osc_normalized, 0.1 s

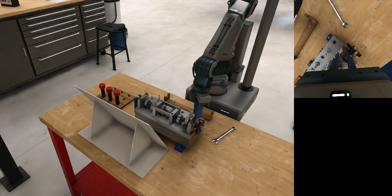R 477 100 174, 1 0 -100, 68 73 1, 23. Base. Camera 1190 402 783, -63 -52 -58, -64 77 0

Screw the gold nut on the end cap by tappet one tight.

[0.000, 0.000, 0.000, -0.005, -0.003, 0.356, 0.58, 0.000, 0.000, 0.000]
